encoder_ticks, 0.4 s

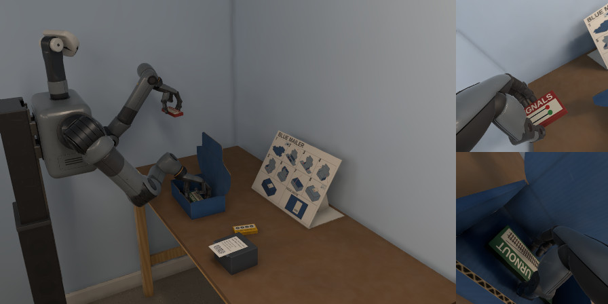R joints 33 7 -64 73 -10 -80 69, 556 23 821, 3 -27 -96, 100 -4 4, 63, tips 17 7 123, 27 86 125, 6 87 124, -13 40 67. L joints 30 22 7 116 13 -109 20, 577 329 1155, 3 -2 -100, -97 -22 -3, 45, tips 17 -16 123, 26 -77 125, 6 -77 125, -14 -43 56. Torso joints 742. Base. Camera -122 -1599 1759, 42 82 -38, 89 -46 -2
2423,2127,1318,2875,1936,1134,2835,63,17,7,123,27,86,125,6,87,124,-13,40,67,2389,2295,2128,3368,2197,811,2272,45,17,-16,123,26,-77,125,6,-77,125,-14,-43,56,742,0,0,2048

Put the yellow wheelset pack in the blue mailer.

2430,2141,1355,2968,1945,1058,2783,75,17,1,123,28,92,125,6,93,124,-13,40,67,2389,2295,2128,3368,2197,811,2272,30,18,-26,122,26,-72,124,6,-72,124,-13,-42,57,742,0,0,2048
